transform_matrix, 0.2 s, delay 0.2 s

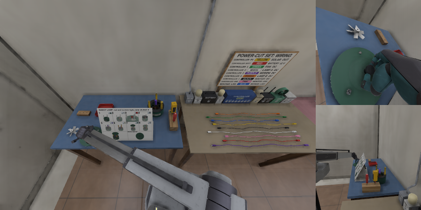R 240 851 24, -4 -2 -100, 61 79 -4, 2, tips 18 31 103, 19 64 106, 7 33 70, -8 29 64, -17 31 56. Base. Camera 28 193 893, 62 17 -77, 27 -96 0
matrix: -0.794 0.606 -0.041 0.240 0.607 0.794 -0.025 0.851 0.017 -0.044 -0.999 0.024; gripper: 0.002; thumb: 0.018 0.031 0.103; index: 0.019 0.064 0.106; middle: 0.007 0.033 0.070; ring: -0.008 0.029 0.064; little: -0.017 0.031 0.056
base: 0.000 0.000 0.000

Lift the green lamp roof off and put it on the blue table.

matrix: -0.794 0.607 -0.040 0.241 0.608 0.794 -0.024 0.852 0.017 -0.043 -0.999 0.021; gripper: 0.001; thumb: 0.018 0.031 0.104; ring: -0.008 0.029 0.063; little: -0.017 0.031 0.058
